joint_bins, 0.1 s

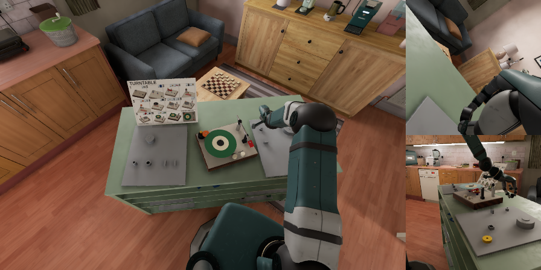R joints -20 65 83 -20 -17, 721 241 100, 32 -8 -94, 81 54 23, 9, tips 15 30 124, 15 64 125, 6 45 63. Torso joints 806. Base. Head 32 58. Camera -1 210 903, 45 28 -85, 53 -85 0

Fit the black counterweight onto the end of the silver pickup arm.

127 127 127 133 142 0 128 128 128 128 128 128 128 128 128 128 128 128 128 128 128
